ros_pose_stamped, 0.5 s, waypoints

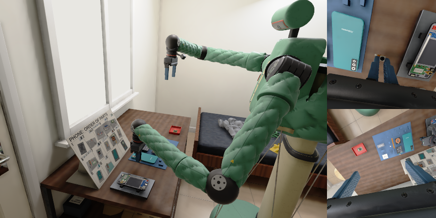R 681 82 504, 0 0 -100, 0 100 0, 110. L 709 417 69, 0 0 -100, -13 99 0, 12. Camera 262 1160 720, 36 -86 -36, -91 -41 6
right_pose: {position: {x: 0.6811, y: 0.0815, z: 0.5040}, orientation: {x: 0.000, y: -1.000, z: 0.001, w: 0.001}}
right_gripper: {position: 0.1100}
left_pose: {position: {x: 0.7085, y: 0.4167, z: 0.0694}, orientation: {x: -0.063, y: 0.998, z: -0.001, w: 0.001}}
left_gripper: {position: 0.0119}

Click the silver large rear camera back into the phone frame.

right_pose: {position: {x: 0.6810, y: 0.0813, z: 0.5040}, orientation: {x: 0.000, y: -1.000, z: 0.001, w: 0.001}}
left_pose: {position: {x: 0.7253, y: 0.5309, z: 0.0644}, orientation: {x: -0.050, y: 0.999, z: -0.001, w: 0.000}}
left_gripper: {position: 0.0000}
